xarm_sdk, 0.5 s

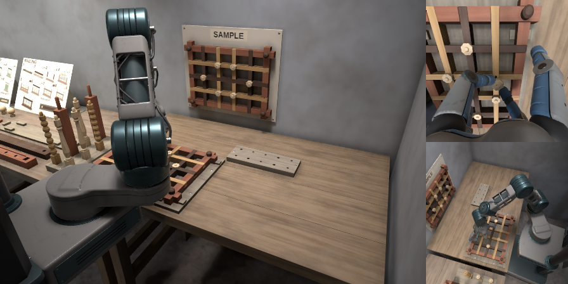R 439 139 879, 0 0 -100, 78 -62 0, 18, tips 0 -18 156, 97 0 156, 0 19 156, -97 0 156. Base. Camera -240 -611 1410, 71 51 -48, 56 -82 -3
arm.set_servo_cartesian([438.7, 139.4, 879.1, 179.8, 0.0, 51.6])
arm.set_gripper_position(96)
arm.move_thumb(0.0, -17.6, 155.9)
arm.move_index(97.2, 0.0, 156.0)
arm.move_middle(0.0, 19.4, 156.4)
arm.move_ring(-97.3, 0.0, 155.7)
base.move(0.0, 0.0, 0.0)

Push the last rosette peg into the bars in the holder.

arm.set_servo_cartesian([436.6, 141.2, 875.1, 180.0, -0.1, 51.6])
arm.set_gripper_position(18)
arm.move_thumb(0.0, 3.0, 144.2)
arm.move_index(97.9, 0.0, 155.9)
arm.move_middle(0.0, -14.5, 133.4)
